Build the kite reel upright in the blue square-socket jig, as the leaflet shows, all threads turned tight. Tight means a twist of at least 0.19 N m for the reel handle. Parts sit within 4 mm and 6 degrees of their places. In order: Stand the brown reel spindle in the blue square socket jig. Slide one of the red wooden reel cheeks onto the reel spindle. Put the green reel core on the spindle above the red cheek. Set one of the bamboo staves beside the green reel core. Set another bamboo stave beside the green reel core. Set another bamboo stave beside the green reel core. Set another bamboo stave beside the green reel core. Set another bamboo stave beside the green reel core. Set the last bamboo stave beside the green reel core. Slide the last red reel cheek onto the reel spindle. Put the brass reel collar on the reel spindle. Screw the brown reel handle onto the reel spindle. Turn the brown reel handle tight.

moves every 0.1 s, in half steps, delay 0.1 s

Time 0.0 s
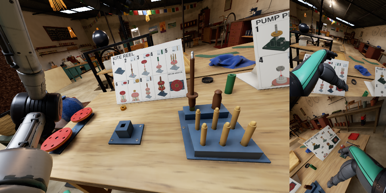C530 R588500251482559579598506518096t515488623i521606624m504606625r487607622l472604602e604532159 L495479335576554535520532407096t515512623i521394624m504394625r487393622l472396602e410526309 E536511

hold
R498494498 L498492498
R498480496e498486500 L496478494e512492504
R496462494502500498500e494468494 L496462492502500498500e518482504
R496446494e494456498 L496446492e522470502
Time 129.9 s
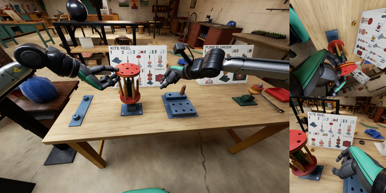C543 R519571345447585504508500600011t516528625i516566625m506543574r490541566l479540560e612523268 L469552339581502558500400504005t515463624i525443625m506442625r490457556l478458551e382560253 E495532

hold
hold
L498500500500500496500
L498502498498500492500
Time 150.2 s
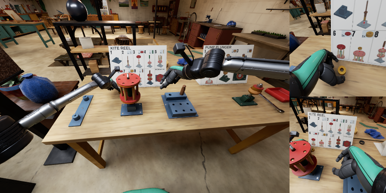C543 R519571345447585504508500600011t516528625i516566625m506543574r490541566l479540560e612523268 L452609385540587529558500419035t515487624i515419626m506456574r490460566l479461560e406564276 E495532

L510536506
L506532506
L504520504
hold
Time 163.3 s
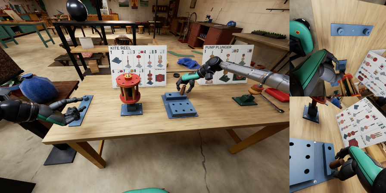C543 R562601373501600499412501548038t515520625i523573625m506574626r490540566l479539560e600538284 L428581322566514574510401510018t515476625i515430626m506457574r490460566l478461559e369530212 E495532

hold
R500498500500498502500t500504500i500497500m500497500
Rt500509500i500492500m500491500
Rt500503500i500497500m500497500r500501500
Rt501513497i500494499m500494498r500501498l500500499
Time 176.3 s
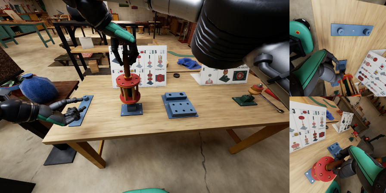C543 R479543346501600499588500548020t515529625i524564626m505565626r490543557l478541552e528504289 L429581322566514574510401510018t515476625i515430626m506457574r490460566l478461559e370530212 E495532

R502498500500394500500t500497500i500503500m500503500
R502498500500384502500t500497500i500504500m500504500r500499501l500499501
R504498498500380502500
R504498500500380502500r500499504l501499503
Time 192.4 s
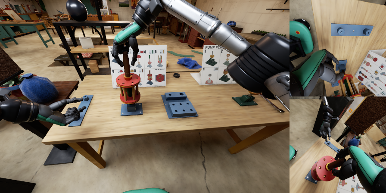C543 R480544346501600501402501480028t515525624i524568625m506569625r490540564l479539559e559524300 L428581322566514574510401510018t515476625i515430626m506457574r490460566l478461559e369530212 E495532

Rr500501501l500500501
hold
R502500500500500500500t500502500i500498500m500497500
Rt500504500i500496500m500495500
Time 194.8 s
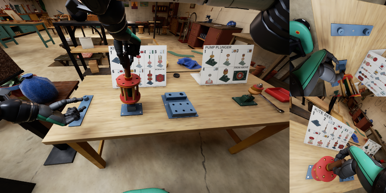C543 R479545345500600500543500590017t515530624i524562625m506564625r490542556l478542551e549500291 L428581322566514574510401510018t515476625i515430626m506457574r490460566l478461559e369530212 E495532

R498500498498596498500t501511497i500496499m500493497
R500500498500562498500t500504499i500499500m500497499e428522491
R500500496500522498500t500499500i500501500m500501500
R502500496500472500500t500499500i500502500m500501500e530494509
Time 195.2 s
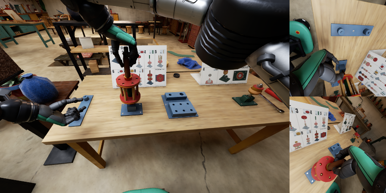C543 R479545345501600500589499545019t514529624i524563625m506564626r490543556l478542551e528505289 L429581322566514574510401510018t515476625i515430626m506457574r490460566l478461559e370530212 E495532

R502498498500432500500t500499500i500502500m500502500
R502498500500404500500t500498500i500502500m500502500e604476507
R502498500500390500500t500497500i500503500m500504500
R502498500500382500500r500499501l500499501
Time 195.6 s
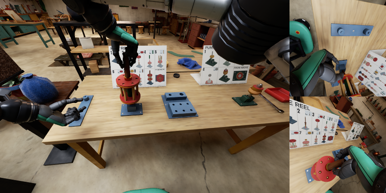C543 R479545345501600500565499576023t515528624i524565625m506566626r490543556l478542551e540503292 L428581322566514574510401510018t515476625i515430626m506457574r490460566l478461559e369530212 E495532

R502498500500380502500r500498502
R504500500500380502500r500498504l500500502
R504500502500380502500i500501500r500499504l500499503
R504500502500380502500
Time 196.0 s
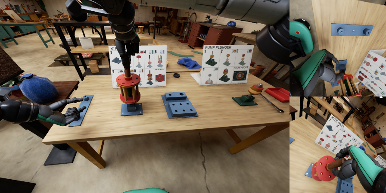C543 R479545345502600500478500598028t515526624i524568625m506569626r490541559l478541553e567509294 L428581322566514574510401510018t515476625i515430626m506457574r490460566l478461559e369530212 E495532

R504498502498380502500r500500502l501498503e548556506
R502500502498380502500r500500502l501499503
R500500504500380502500r500500502l501499503
R500502504500380502500r500500502
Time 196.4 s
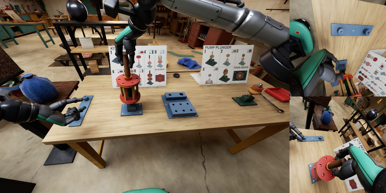C542 R479545345502600500413502550028t515525624i524568625m506569626r490541562l479539557e571520297 L428581322566514574510401510018t515476625i515430626m506457574r490460566l478461559e369530213 E495532

R500502504498382502500r500500502l500500502
R500502502498390502500r500500502e407510520
R498502498498404502500r500500502
R498500498500438502500
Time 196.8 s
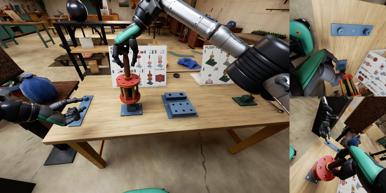C543 R480545346501600500404501474028t515525624i524568625m506569626r490541565l478539559e555524300 L429581322566514574510401510018t515476625i515430626m506457574r490460566l478461559e369530212 E495532

Rr500499501
hold
R502498498t500502500i500498500m500497499
Rt500505500i500495500m500494499
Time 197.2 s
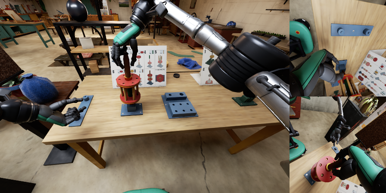C543 R479546346500600500410500456028t515525624i524568625m506569626r490540566l478539559e550524300 L429581322566514574510401510018t515476625i515430626m506457574r490460566l478461559e370530212 E495532

hold
Ri500498500m500498500
Rt502516495i499493498m499493497r500501498l501501499
Rt502521493i498491497m499491496r500500497l501501497
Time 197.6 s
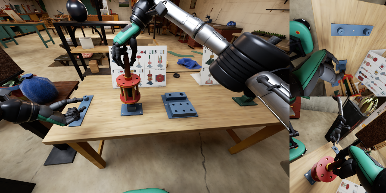C543 R479545345501600500410501456020t515529624i524564625m506565625r490540566l478539559e550523300 L428581322566514574510401510018t515476625i515430626m506457574r490460566l478461559e370530212 E495532

R500500500500504500500t502518494i499492497r500500497
R500498500500532500500t502518494i499492497m500490496r500500497l500500497e540496500
R502498500500566498500t502517494m500491496r500500497
R504496500500596498500r500500497l500500498
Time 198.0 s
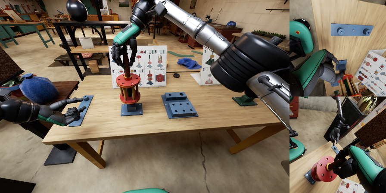C543 R479545346501600500405501469017t515532624i524563625m506565625r490540562l479540556e558523300 L429581322566514574510401510018t515476625i515430626m506457574r490460566l478461559e370530212 E495532

R502496498500612500500t502520493i498492497m500489496r500500497l501501498e593476476
R500496498502616502500t502522492i498490497l501501498
R498496496502616502500t502523491m500488495r500501497l500501498
R498496496502616502500t502522491e513436475
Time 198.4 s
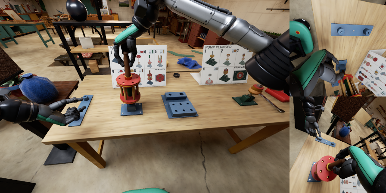C543 R479545345502600500409502542017t515532624i523563625m506565625r490540559l479540553e572516296 L428581321566514574510401510018t515476625i515430626m506457574r490460566l478461559e369530212 E495532

R498496496500618500500t502521492i499491497l500501499
R498496498500620500500t502520493m499489496r499501499l500501499
R496496498502622500500t502519493i499492497e424442493
R496498498502622498500t502518494m499490496r500501499
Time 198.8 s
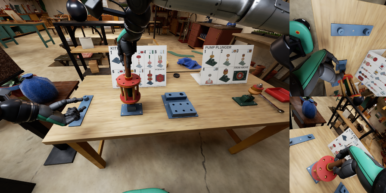C543 R479546345500600499469501595017t515532624i524562625m506565625r490542557l478542551e565504293 L428581322566514574510401510018t515476625i515430626m506457574r490460566l478461559e369530212 E495532

R496498498500620498500t502516494i499493498r500501499e388462495
R498498500500620498500m500491496
R498498500500620498500
R498498498500612498500t502519494i498492498m500490496e380532503
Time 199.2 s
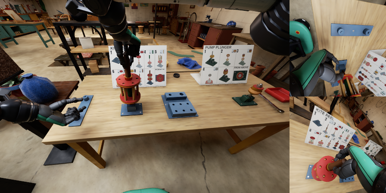C543 R479546345500600500541500591017t515531623i524562625m506565625r490542556l478542551e549500291 L428581322566514574510401510018t515476625i515430626m506457574r490460566l478461559e370530212 E495532

R500500496498600498500t502521493m500489496
R500500496498566498500t502522492i498490497m500487495e424524491
R500498496498530498500t502521493m500488496
Rt502518494i499491497m499489496
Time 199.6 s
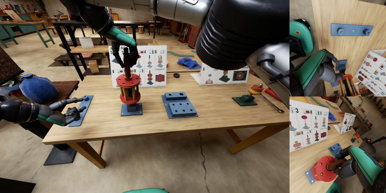C543 R479545345501600500589499545017t515532624i524562625m507565625r490542556l478542551e528505289 L429581322566514574510401510018t515476625i515430626m506457574r490460566l478461559e370530212 E495532

R502498498500500500500t501512497i499495499m499492498r500501499
Rt501511497i499496499m499493498
Rt501510497i499497499m500494498
R500500500t500506498i500498499m500496498
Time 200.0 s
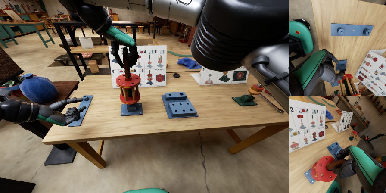C543 R479545345501600500590499544018t515531624i524563625m506564625r490543555l478542551e528505289 L429581322566514574510401510018t515476625i515430626m506457574r490460566l478461559e369530212 E495532

R500500500500498500500t500501500i500499500m500499500
R500500500500484500500t500499500i500501500m500501500
R500500500498454500500t500499500m500502500e551494512
R502498500500422500500t500499500i500502500m500502500
R504498500500398502500t500498500i500503500m500503500e613480509
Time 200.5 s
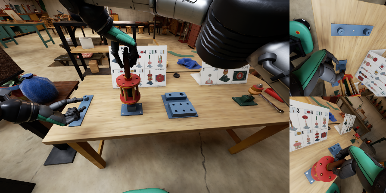C543 R479545345501600500583499556021t515529624i524564625m506566625r490543555l478542551e532505291 L429581322566514574510401510018t515476625i515430626m506457574r490460566l478461559e370530212 E495532

R504496498500384502500t500497500i500503500m500503500
R502498498500380500500t500497500i500503500m500501500r500499501l500500501
R502498500500380502500r500499502l500499502
R502498502500380502500l500498504
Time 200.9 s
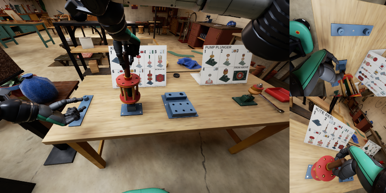C543 R479545345502600500521500598027t515526624i524567625m506569625r490543556l478542551e554503293 L428581322566514574510401510018t515476625i515430626m506457574r490460566l478461559e369530212 E495532

R504498502500380502500r500497503l500499503
R504498502500382502500r500498505l500500503e560554503
R504500502498382502500i500501500l500500503
R502500502498380502500r500500503l500500502
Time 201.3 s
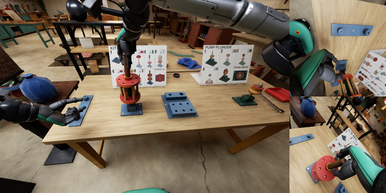C543 R479545345502600500442501582028t515525624i524568625m506568625r490540560l478540555e571513295 L428581322566514574510401510018t515476625i515430626m506457574r490460566l478461559e369530212 E495532

R500502504498380502500r500500502l500500502
R500502504498380504500r500500502l501500501e441540527
R498502502498384502500m500501500r500500502l501500501
R498500500498394502500r500500502l501499502e402500512
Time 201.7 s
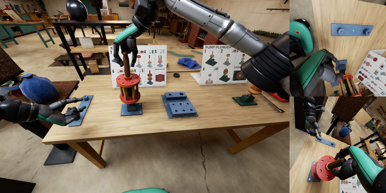C543 R480545346502600500400502502028t515525624i524569625m506568625r490540564l478540558e562524299 L428581322566514574510401510018t515476625i515430626m506457574r490460566l478461559e369530212 E495532

R498502498500416502500r500500502
R498498498500454502500l500499501
R500500498500484500500
hold
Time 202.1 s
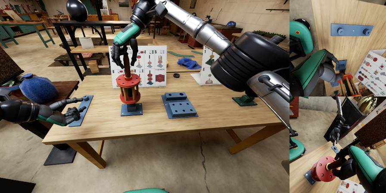C543 R479546346500600500410500456029t515525624i524569625m506569625r490540566l479539560e551523300 L429581322566514574510401510018t515476625i515430626m506457574r490460566l478461559e370530212 E495532

Rt500504500i500496500m500495500
hold
Rt500504500i500496500m500495500
Rt501502500i500499500m500498500
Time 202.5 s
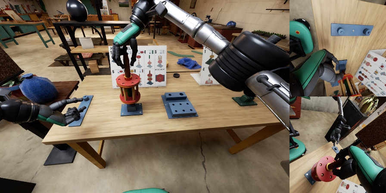C543 R479546346501600500410501456023t515528624i524566625m506566626r490540566l478539560e550523300 L428581322566514574510401510018t515476625i515430626m506457574r490460566l478461559e369530212 E495532

Rt502515496i499493498m500493497r500501498l501500498
Rt502522492i498490497m500490495r500500497
R500498500500514500500t502518494i499492498r500500497l501500497
R500498500500546500500t502518494i499491497r500500497
R502496500500580498500t501517494r500500497l501500497e594496488
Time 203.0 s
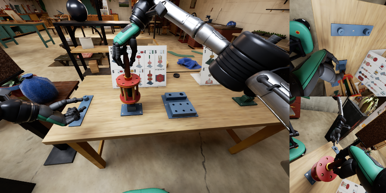C543 R479546346501600500408501462017t515532624i524564625m506564625r490540563l479539557e555524300 L429581322566514574510401510018t515476625i515430626m506457574r490460566l478461559e370530212 E495532

R504496498500604500500i498492497r500500497
R502496496500614500500t502519493m499490496r500500497l500500498
R500496496502616502500t503521492i498491497r500500497l500500498e561456473
R496496496502616500500t503522492i498490497m499488495l500501498
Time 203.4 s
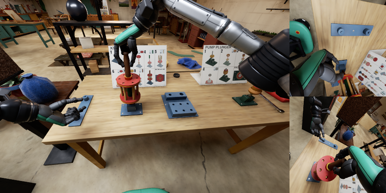C543 R479546345502600499405502531017t514532624i523563624m506564625r491540559l479539554e571518296 L428581322566514574510401510018t515476625i515430626m506457574r490460566l478461559e369530212 E495532

R496496496502618500500m500488495r499501498l500501498
R496496498500620500500e469432483
R498496500500620500500t503521492i499490497m500489495l500501499
R498496498502620498500t503520493m500489496r500501499
